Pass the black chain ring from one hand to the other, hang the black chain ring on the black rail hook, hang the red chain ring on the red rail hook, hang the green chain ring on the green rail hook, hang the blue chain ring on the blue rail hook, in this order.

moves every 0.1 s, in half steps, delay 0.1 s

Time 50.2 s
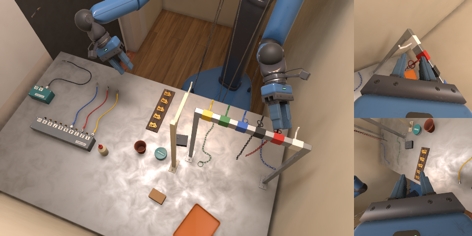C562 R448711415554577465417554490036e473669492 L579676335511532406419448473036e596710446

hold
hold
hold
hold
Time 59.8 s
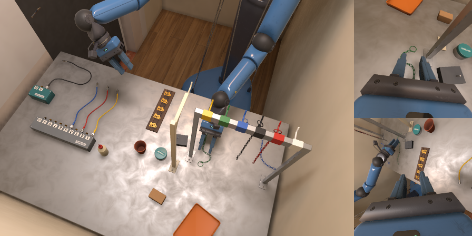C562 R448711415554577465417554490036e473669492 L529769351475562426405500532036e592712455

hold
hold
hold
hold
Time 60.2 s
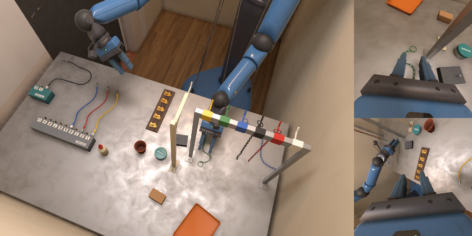C562 R448711415554577465417554490036e473669492 L529769351475562426405500532036e592712455

hold
hold
hold
hold
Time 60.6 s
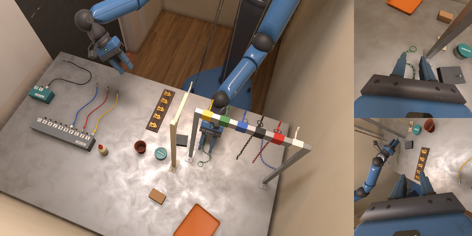C562 R448711415554577465417554490036e473669492 L529769351475562426405500532036e592712455

hold
hold
hold
hold
L494502487502502498500
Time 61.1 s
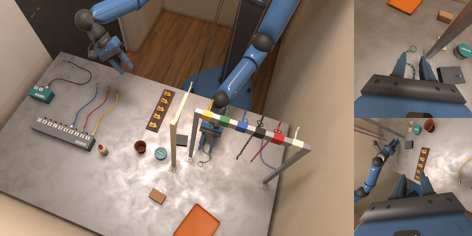C562 R448711415554577465417554490036e473669492 L529769351475562426405500532036e592712455

L490504469504506499500
L486506455507508497500
L484508448509508496500
L483508452507508497500
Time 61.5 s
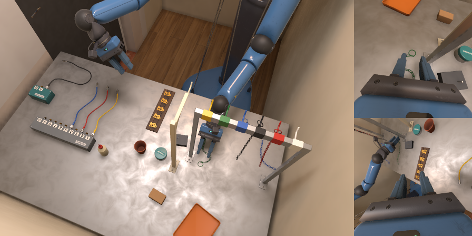C562 R448711415554577465417554490036e473670492 L527770345473565429407500536036e588709448

L489510463504506499500
L494512478504504499500
L498514491
L500516498
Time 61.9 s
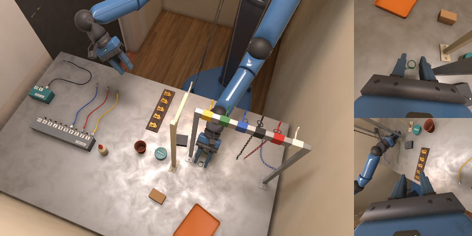C562 R448711415554577465417554490036e473670492 L524773336471568433408500540036e583702437

L500514500
L500508500
hold
L500502500500500500496
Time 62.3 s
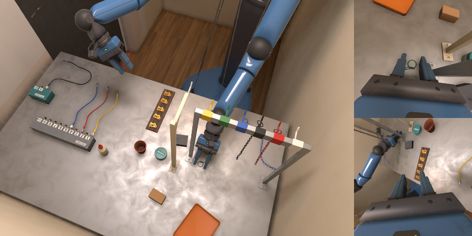C562 R448711415554576465417554490036e473669492 L524776336470568433409500540035e581700435

hold
L500502500500500500496
L500502500500500500496
L500502500500500500496
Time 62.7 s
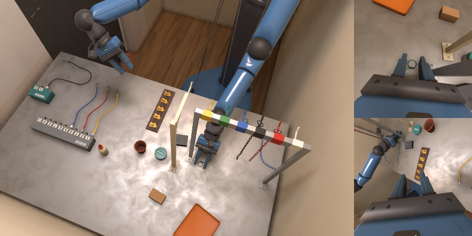C562 R448711415554576465417554490036e473669492 L524776336470568433409500540032e581700435

L500502500500500500496
L500502498500500500496
hold
L500502498500500498496
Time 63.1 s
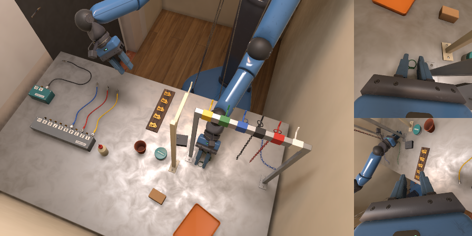C562 R448711415554576465417554490036e473669492 L524776336470568433409500541025e581700435

hold
L500502500502500500496
L500502500502500500505
L500502500500500500500
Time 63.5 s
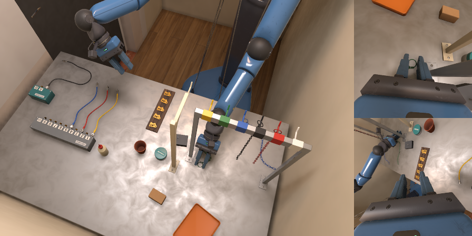C562 R448711415554576465417554490036e473669492 L524776336470568433409500541024e581700435

hold
hold
hold
hold
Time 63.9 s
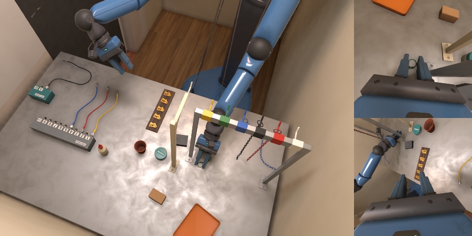C562 R448711415554576465417554490036e473669492 L524776336470568433409500541024e581700435

hold
hold
hold
hold
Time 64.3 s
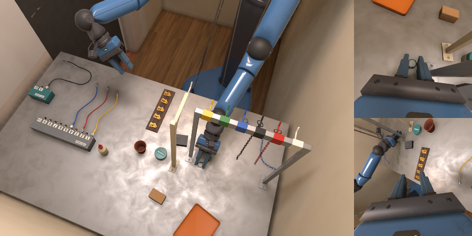C562 R448711415554576465417554490036e473669492 L524776336470568433409500541024e581700435

hold
hold
hold
hold
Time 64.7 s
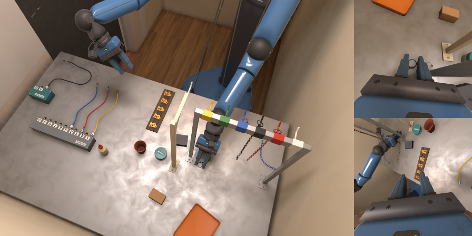C562 R448711415554577465417554490036e473669492 L524776336470568433409500541024e581700435

hold
hold
hold
hold
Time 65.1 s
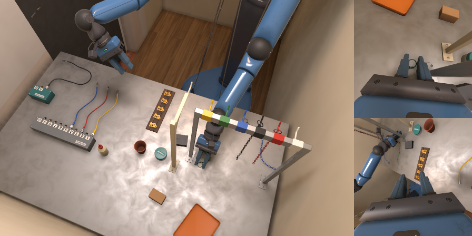C562 R448711415554577465417554490036e473669492 L524776336470568433409500541024e581700435

L502488500
L502470500
L504446499498498502500
L514430503495494503500
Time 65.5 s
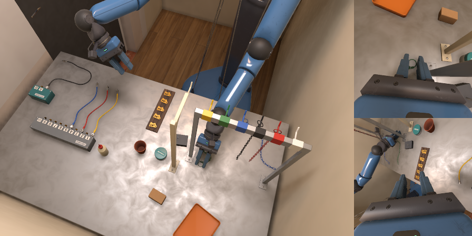C562 R448711415554576465417554490036e473669492 L524773336470568433409500541024e583701437

L529416508493490507500
L543410510490486510500
L556412515489484514500
L561416522487482514500
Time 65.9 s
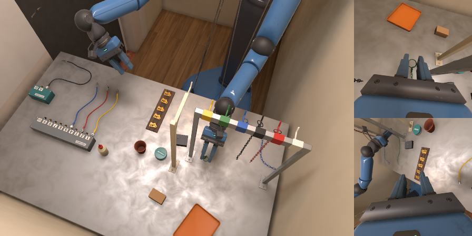C562 R448711415554576465417554490036e473669492 L530755337472564428406497534024e590708446

L553416531483480513500
L542412537479480512500
L526410546479484512500
L510408553478486510500
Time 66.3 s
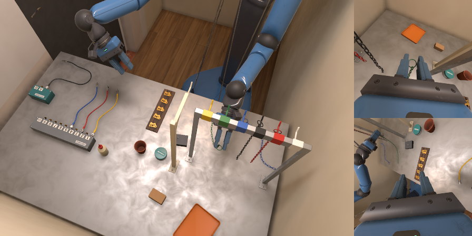C562 R448711415554576465417554490036e473669492 L542736344477552418403491522024e598714459

L500408553476486508500
L496408554476488510500
L498406555477488512500
L500406553475486513500
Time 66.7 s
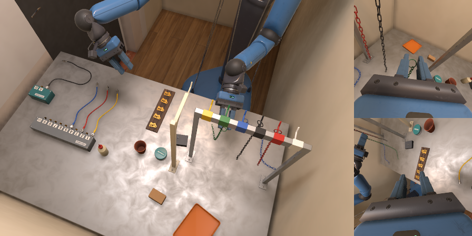C562 R448711415554576465417554490036e473669492 L543716356482536408402486514024e603716469

L498404551473486515500
L497402548473486515500
L495400536475486513500
L492400521478488510500
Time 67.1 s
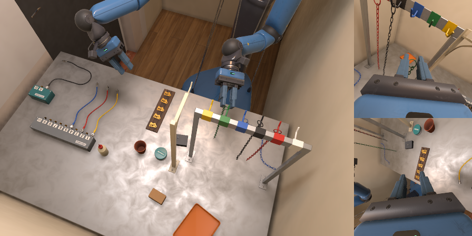C562 R448711415554577465417554490036e473669492 L543695368489516402403477507024e605717474

L491414504484492507500
L491432492491496504500
L494452489494498501500
L498468491
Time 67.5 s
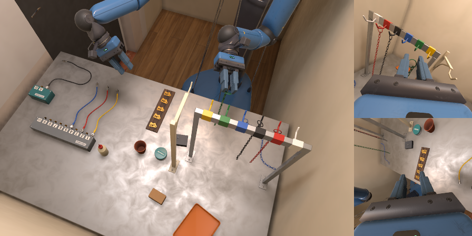C562 R448711415554576465417554490036e473669492 L541676369495504400404472504024e598716469

L499484496
L500494500500500502500
hold
hold
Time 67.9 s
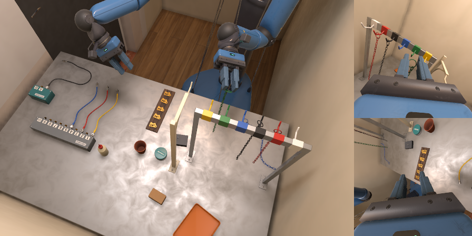C562 R448711415554577465417554490036e473669492 L541672368495503400404472504024e596715468

hold
hold
hold
hold
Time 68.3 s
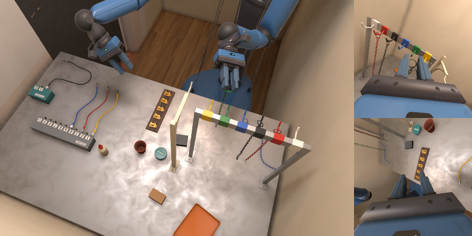C562 R448711415554577465417554490036e473669492 L541672368495503400404472504024e596715468

hold
hold
hold
hold
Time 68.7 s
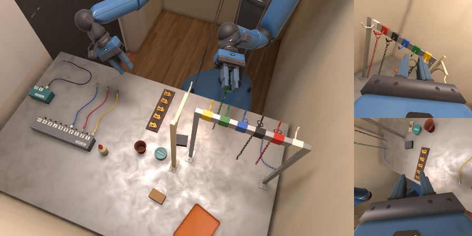C562 R448711415554577465417554490036e473669492 L541672368495503400404472504024e596715468

hold
hold
hold
hold
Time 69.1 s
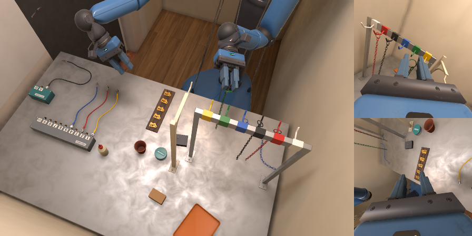C562 R448711415554577465417554490036e473669492 L541672368495503400404472504024e596715468

hold
hold
hold
hold
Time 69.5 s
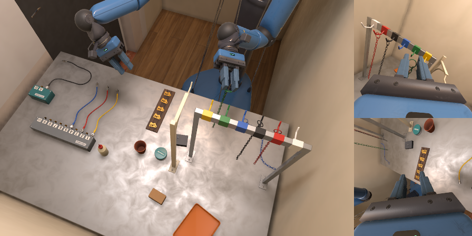C562 R448711415554577465417554490036e473669492 L541672368495503400404472504024e596715468

hold
hold
hold
hold
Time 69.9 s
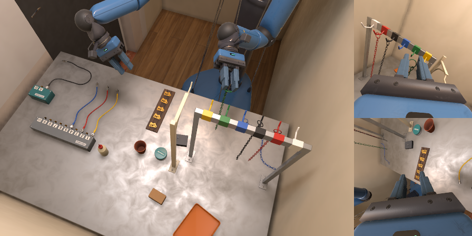C562 R448711415554577465417554490036e473669492 L541672368495503400404472504024e596715468

hold
hold
hold
hold
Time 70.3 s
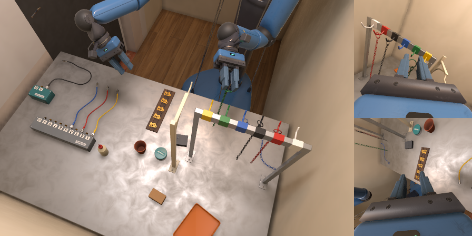C562 R448711415554577465417554490036e473669492 L541672368495503400404472504024e596715468

hold
hold
hold
hold
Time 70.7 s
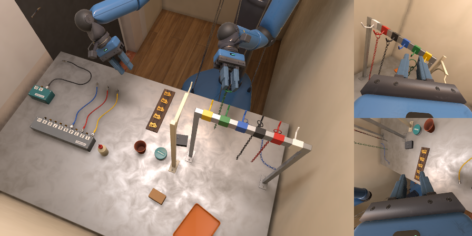C562 R448711415554577465417554490036e473669492 L541672368495503400404472504024e596715468

hold
hold
L503494482
L503488462
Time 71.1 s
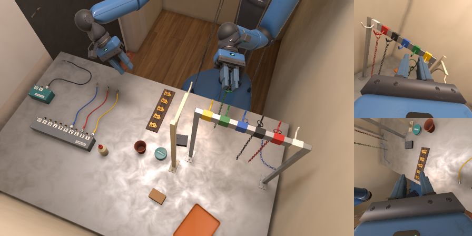C562 R448711415554577465417554490036e473669492 L541672368495503400404472504024e596715468

L503486452
L503490452
L499506461
L497518475
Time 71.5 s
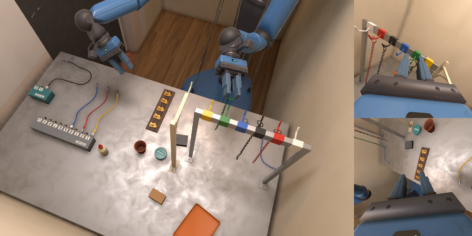C562 R448711415554577465417554490036e473669492 L541670358495503400404472504024e592714462

L495522483
L495520485
L495514485
L495510485500500500512
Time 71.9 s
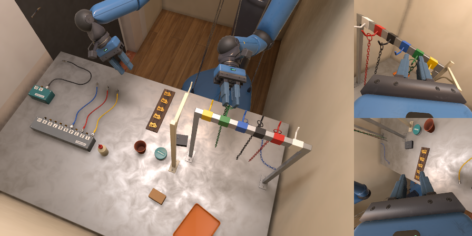C562 R448711415554577465417554490036e473669492 L540674353495502400404472504024e592713460

L496504489
hold
hold
hold
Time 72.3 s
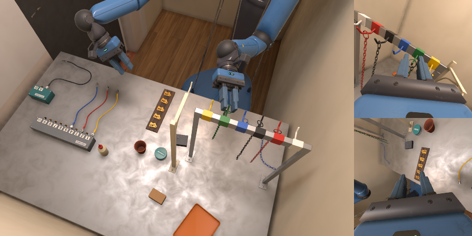C562 R448711415554577465417554490036e473669492 L539676351496502400404472504024e591713459

hold
hold
hold
hold
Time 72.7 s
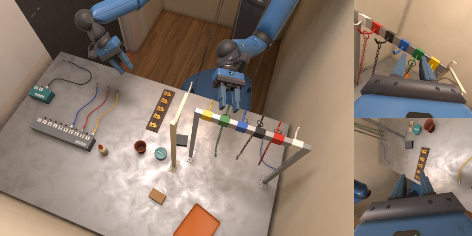C562 R448711415554576465417554490036e473669492 L539675351495502400404472504036e591713459

hold
hold
hold
hold
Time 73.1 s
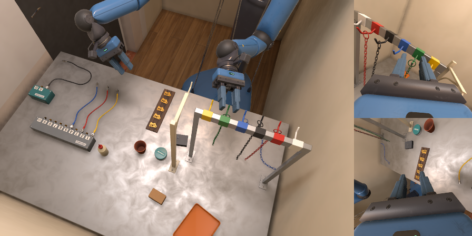C562 R448711415554577465417554490036e473669492 L539675351495502400404472504036e591713459

hold
hold
hold
hold
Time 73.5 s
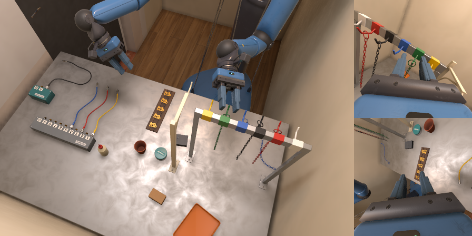C562 R448711415554577465417554490036e473669492 L539675351495502400404472504036e591713459

hold
hold
hold
hold
